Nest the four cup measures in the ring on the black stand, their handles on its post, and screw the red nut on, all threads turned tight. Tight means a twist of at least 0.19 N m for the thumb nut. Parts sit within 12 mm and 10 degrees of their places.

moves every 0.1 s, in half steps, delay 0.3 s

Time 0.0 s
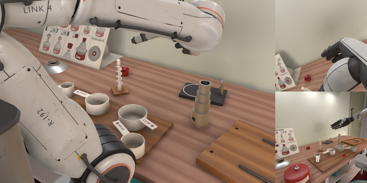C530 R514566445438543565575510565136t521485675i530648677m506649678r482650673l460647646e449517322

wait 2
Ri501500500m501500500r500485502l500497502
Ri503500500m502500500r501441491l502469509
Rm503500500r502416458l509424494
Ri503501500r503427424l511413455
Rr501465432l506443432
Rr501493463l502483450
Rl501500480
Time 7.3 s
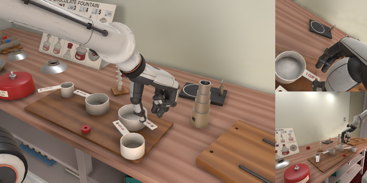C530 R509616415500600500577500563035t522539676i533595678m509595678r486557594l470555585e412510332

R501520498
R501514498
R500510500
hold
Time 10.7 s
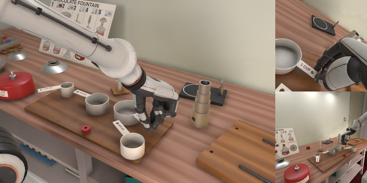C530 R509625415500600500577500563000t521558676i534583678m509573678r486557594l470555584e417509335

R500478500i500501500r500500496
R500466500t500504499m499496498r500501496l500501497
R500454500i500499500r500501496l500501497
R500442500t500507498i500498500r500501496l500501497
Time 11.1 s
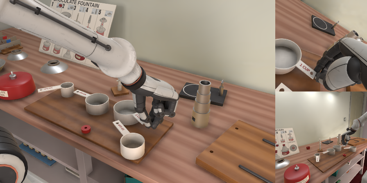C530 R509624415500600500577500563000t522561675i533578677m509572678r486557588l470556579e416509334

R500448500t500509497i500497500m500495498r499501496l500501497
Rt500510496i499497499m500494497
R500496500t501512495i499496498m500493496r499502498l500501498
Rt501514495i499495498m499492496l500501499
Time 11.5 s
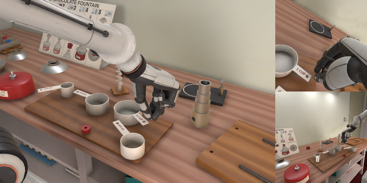C530 R509614415500600500577500563000t522561675i533578677m508572677r486558583l470558575e412510331

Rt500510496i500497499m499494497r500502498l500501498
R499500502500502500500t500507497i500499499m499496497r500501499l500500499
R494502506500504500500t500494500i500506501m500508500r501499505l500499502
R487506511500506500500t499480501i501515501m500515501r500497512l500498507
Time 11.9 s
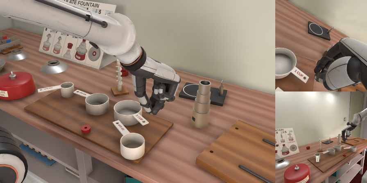C530 R509611415500600500577500563000t523562675i533577676m509572677r486559580l469559573e411510330

R483510516500510500500t499475502i501515502m500521502r500498511l501497511
R481512515500510500500i501512501m500517501l501497509
R481516515500508500500t500491501r500500503
R486516513500508500500t500498500i500502500m500503499r500500503l501500502
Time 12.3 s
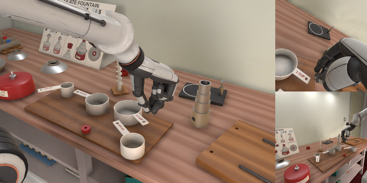C530 R508612416500600500579500561002t523557675i533583677m509579677r486558585l468558575e411510330

R490516510l501500501
R493514505500502500500l501500501
R497512501500502500500
R500508500
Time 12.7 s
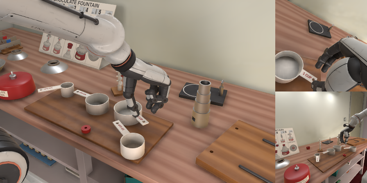C530 R504615419500600500583500555036t522538676i534595678m509595678r486557592l469555584e413510329

hold
hold
hold
R498508499
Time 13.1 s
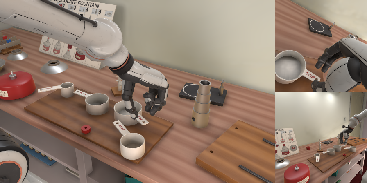C530 R503618420500600500584500554036t522538676i534595678m509595677r486557594l470555585e415510329

R498516499
R498522499
R500520500
R500520500
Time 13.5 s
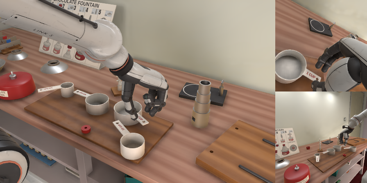C530 R503619420500600500584500554036t522538676i534595678m509595677r486557594l470555585e415510330

R500516500
R499512497
R501506498
R500502500
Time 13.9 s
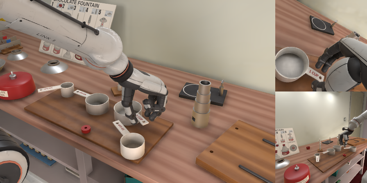C530 R503624420500600500584500554036t522538676i534595678m509595677r486557594l470555585e417509332

R500500500
hold
Rt499501500i500497500m500498500
Rt499504500i500495500m500496500
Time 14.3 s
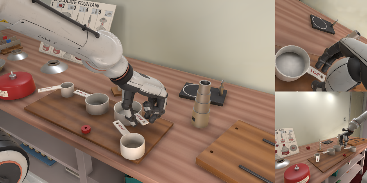C530 R503625420500600500584500554036t522538676i534595678m509595677r486557594l470555585e417509332

Ri500495500
Ri500495500m500496500
Rt500503500i500495500m500496500
Rt500503500i500495500m500496500
Rt500503500i500495500m500496500
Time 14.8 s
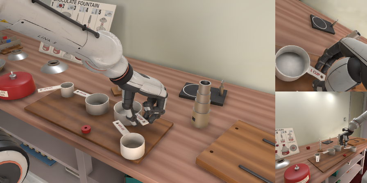C530 R503625420500600500584500554028t521541676i534590678m509591677r486557594l470555585e417509332

Rt500503501i500494500m500496501
Rt500499500i500499499m500496500
Ri499500499m500495500
Rt500503499i499497499m500499499
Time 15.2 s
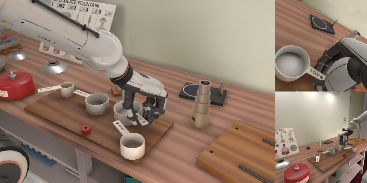C530 R503625420500600500584500554021t521544676i534585678m509587678r486557594l470555585e417509332

Rt501511498i499494499m500498499r500500498l500500499
Rt502519496i499491498m500495498r500500496l501500496
Rt502522494i498489497m500492497r500500496
Rm500491496r500500496l501501496
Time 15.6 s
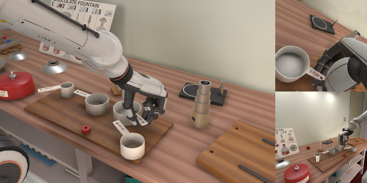C530 R503625420500600500584500554020t521542677i534583678m509584678r486557594l470555585e417509332

R500492500r500500496l501501496
R500484500i498489496r500500496
R500470500r500501496l500501497
R500460500r500501496l500501497
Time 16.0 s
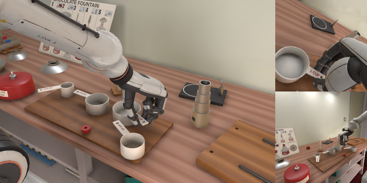C530 R503625420500600500584500554017t521545677i534583679m509584678r486557589l470556580e417509332

R501446498
R501442498m499492497r499501496l500501497
R502460501
R500486500
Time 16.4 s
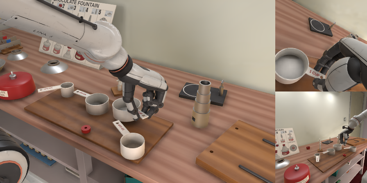C530 R503618420500600500584500554017t521545677i534582678m509584677r486558584l470557576e415510330

R500500500t503520494r500502498l500501498
hold
R502496501
R504472502i498489496r499502499
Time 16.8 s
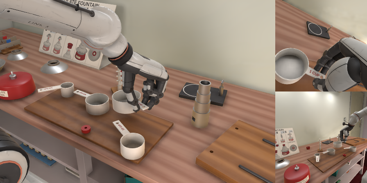C530 R503611420500600500584500554017t521545677i534582678m509584678r486558581l469558573e412511327

R509444505502498501500
R518418512502494501500
R529406518501492503500
R544404528501492503500
